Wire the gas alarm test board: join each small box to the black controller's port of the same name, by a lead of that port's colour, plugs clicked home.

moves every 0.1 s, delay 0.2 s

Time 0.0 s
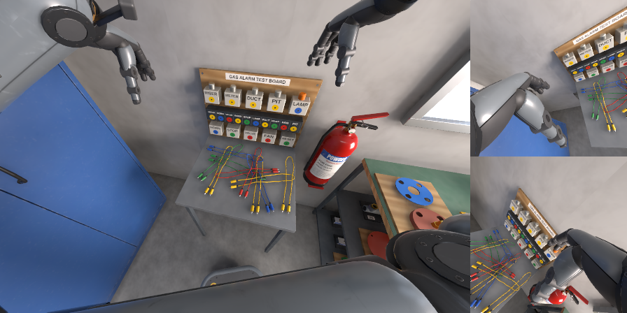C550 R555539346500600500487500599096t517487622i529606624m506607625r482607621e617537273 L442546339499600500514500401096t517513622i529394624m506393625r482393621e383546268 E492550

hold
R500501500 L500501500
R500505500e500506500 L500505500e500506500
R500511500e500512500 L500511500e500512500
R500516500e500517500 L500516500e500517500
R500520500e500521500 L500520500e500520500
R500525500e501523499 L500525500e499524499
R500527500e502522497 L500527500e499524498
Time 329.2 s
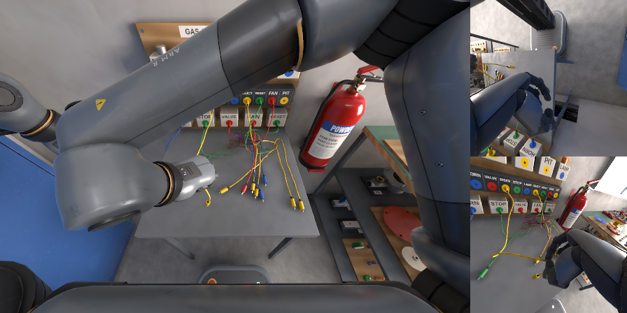C550 R476584294481596520577502564000t519541607i525555609m506545564r486543556e540504293 L408582315470572563437436543006t517470607i525437609m506456575r487460567e380522218 E500550

R498527498499495500500
R493529499500495500500
R490530500500495500500
R489529501500495500500t500507497i499493496
R489529502500495500500t500508496i499491495
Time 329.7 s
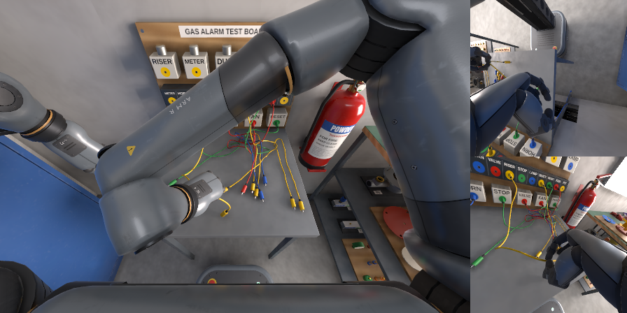C550 R476599293480596518570502571000t519541607i525555609m506545564r486543556e535510296 L408582315470572563437436543006t517470607i525437609m506456575r487460567e379522218 E500550

R488528503500496500500t500510495i499490494
R487527503500495501500t501511494i499489493
R486526502500495501500t500510494
R484523501500495500500t501511494
R483521500500496500500t501513493i499487492
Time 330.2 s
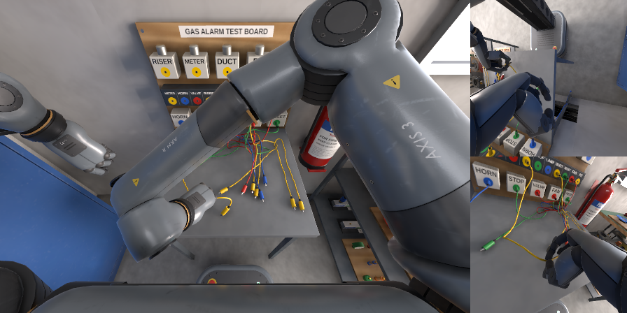C550 R469615294478596516564502577000t519542607i525555609m506545564r486543556e525519297 L408582315470572563437436543006t517470607i525437609m506456575r487460567e380522218 E500550

R483519499500496500500t501511494i499489493
R483517498t501512493i499487492e487519499
R483515498500498501500t500509495i499491494m500500499e491525502
R485514498t500506497i500493496e495527504
R488511499e496524503
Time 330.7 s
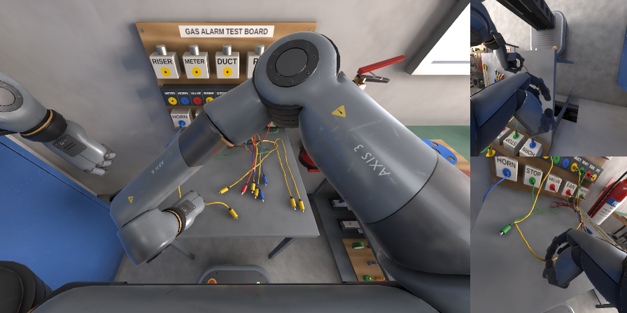C550 R460626294478596514559501581000t519542607i525555609m506545564r486543556e517529296 L408582315470572563437436543006t517470607i525437609m506456575r487460567e380522218 E500550

R492507499t499501498i500497497m500500503r500499502e498515502
Rt499492500i501505499m500498507r500499505
Rt499486502i501510500m500499507r500498509
Rt499486502i501511501m500500506
Ri501507501m500501506r500499505
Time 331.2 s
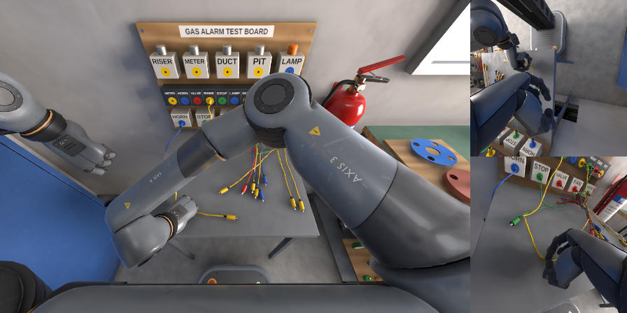C550 R455630294477596514558502581000t518538607i525557608m506544567r487542560e516537297 L408582315470572563437436543006t517470607i525437609m506456575r487460567e380522218 E500550

Rt500497499i500502500m500500505
hold
R500499500
R500496500e503502502
R500490500t500503500i500497500e505501503
